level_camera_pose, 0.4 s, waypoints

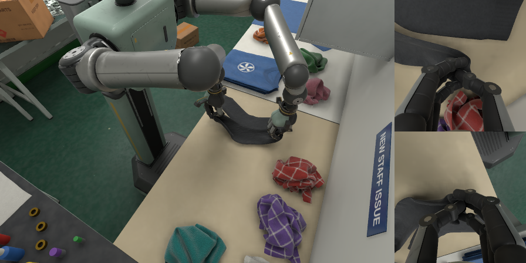R 48 743 636, 3 100 2, -55 0 83, 0, tips 0 0 140, 23 -2 142, 0 14 148, -23 -3 141. L 307 747 520, 0 100 1, 100 0 -3, 0, tips 0 1 140, 23 3 142, 0 -14 148, -23 2 142. Base. Camera 1592, -4 81 59, 100 4 0
R512686409503600502445500583000t500500500i500500500m500500500r500500500 L577687380500600501600500497000t500500500i500500500m500500500r500500500 B500500500

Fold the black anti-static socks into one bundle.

R515678413506600508444497583000t500512494i500499500m500482493 L578679383500600501600500496000t500487493i500501499m500519493r500502500
